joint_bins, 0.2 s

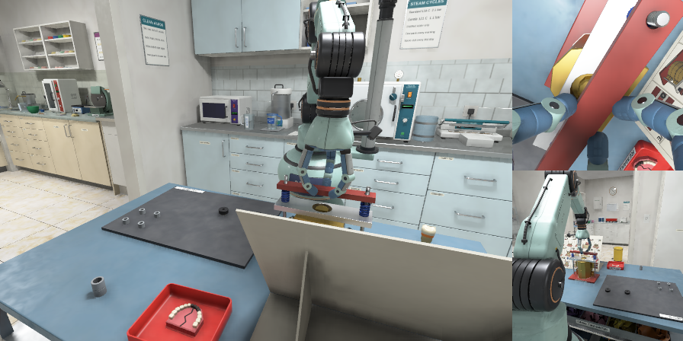R joints -15 35 75 -2 66 16, 564 146 1053, -2 -2 -100, 100 0 -2, 30, tips 0 -27 147, 19 11 146, -18 11 146. Torso joints 308. Base. Camera 1071 222 1262, -86 -39 -32, -41 91 0

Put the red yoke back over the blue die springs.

126 130 128 123 127 132 27 128 128 128 128 128 128 128 128 128 128 128 128 128
